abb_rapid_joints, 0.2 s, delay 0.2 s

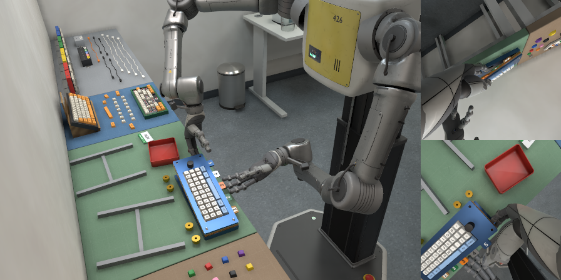R joints 79 56 -112 101 -88 35 -43, 503 -132 98, -8 78 -63, 15 -61 -78, 77, tips 11 4 134, 25 98 135, 7 97 135, -11 44 71. L joints 26 18 -103 91 -63 -100 -58, 422 16 115, 82 9 57, -57 15 81, 43, tips 26 -88 116, 35 -142 117, 6 -152 123, -23 -143 118. Torso joints 848. Base. Camera 826 830 854, -29 -77 -57, -92 39 -7
T_ROB_R: MoveAbsJ [78.8,56.0,-112.1,101.4,-88.4,34.6,-43.4], vmax, fine, tool0;
T_ROB_R: g_MoveTo 77.3;
T_ROB_R: Set_thumb [11.0,4.2,134.1];
T_ROB_R: Set_index [25.4,98.0,135.4];
T_ROB_R: Set_middle [6.5,97.5,135.4];
T_ROB_R: Set_ring [-10.7,43.5,71.3];
T_ROB_L: MoveAbsJ [25.8,17.8,-102.6,91.4,-62.7,-100.0,-57.9], vmax, fine, tool0;
T_ROB_L: g_MoveTo 42.5;
T_ROB_L: Set_thumb [26.4,-88.3,115.9];
T_ROB_L: Set_index [35.1,-141.9,116.9];
T_ROB_L: Set_middle [5.6,-152.3,123.5];
T_ROB_L: Set_ring [-22.8,-143.4,117.6];
Set_torso [848.2];
Set_base [0.0,0.0,0.0];

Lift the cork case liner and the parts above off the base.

T_ROB_R: MoveAbsJ [78.3,56.9,-111.3,101.7,-87.4,34.3,-44.9], vmax, fine, tool0;
T_ROB_R: g_MoveTo 74.4;
T_ROB_R: Set_thumb [10.8,4.3,134.1];
T_ROB_R: Set_index [25.6,91.9,135.5];
T_ROB_R: Set_middle [6.5,97.1,135.5];
T_ROB_R: Set_ring [-11.2,43.9,71.5];
T_ROB_L: MoveAbsJ [25.7,17.7,-102.6,91.0,-62.7,-99.9,-57.6], vmax, fine, tool0;
T_ROB_L: g_MoveTo 42.6;
T_ROB_L: Set_thumb [25.9,-88.3,115.9];
T_ROB_L: Set_index [35.2,-142.0,116.8];
T_ROB_L: Set_middle [6.2,-152.1,122.7];
T_ROB_L: Set_ring [-22.8,-143.5,117.6];
Set_torso [850.1];
